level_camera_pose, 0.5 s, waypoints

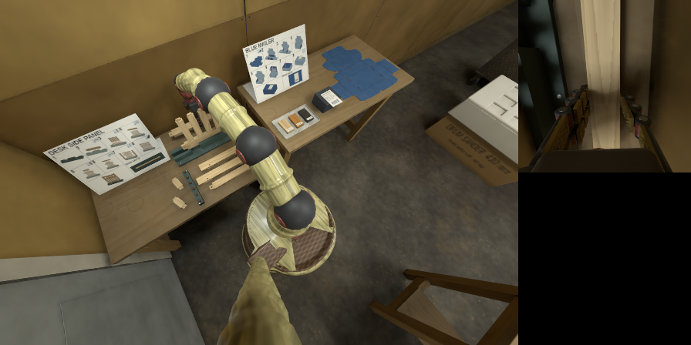R -368 886 735, 0 100 1, -52 -1 85, 45. Base. Camera 955, 1 92 39, 100 -1 0
R408722434500600501448499585045 B500500500

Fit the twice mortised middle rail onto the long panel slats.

R407670421497600505457494590036
